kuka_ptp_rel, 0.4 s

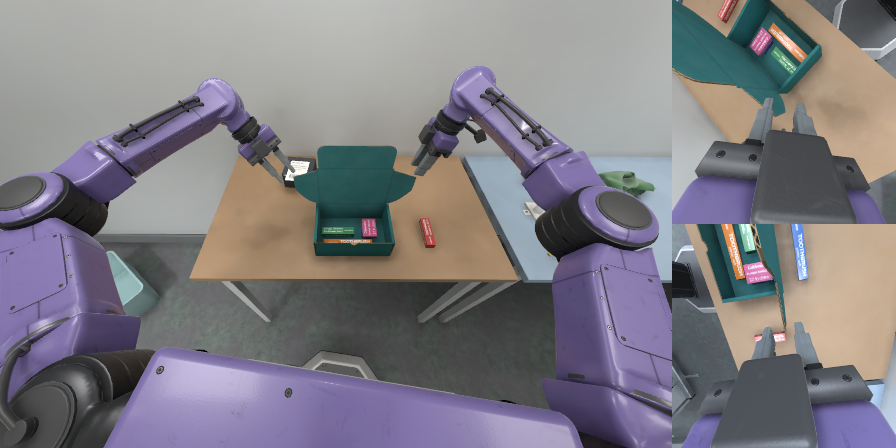R joints 97 20 89 45 -37 -111 -37, 659 -155 247, -3 24 -97, 99 16 1, 30. L joints 100 51 83 79 -26 -95 -89, 574 216 253, -3 -52 -85, -61 69 -40, 31. Torso joints 768. Base. Camera 122 10 674, 58 8 -81, 14 -99 0

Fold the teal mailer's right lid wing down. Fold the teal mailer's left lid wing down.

R: PTP_REL {A1 0.00, A2 -0.07, A3 0.01, A4 -0.17, A5 0.03, A6 -0.06, A7 -0.06}
L: PTP_REL {A1 -8.51, A2 3.74, A3 8.03, A4 -5.04, A5 3.38, A6 2.42, A7 25.54}
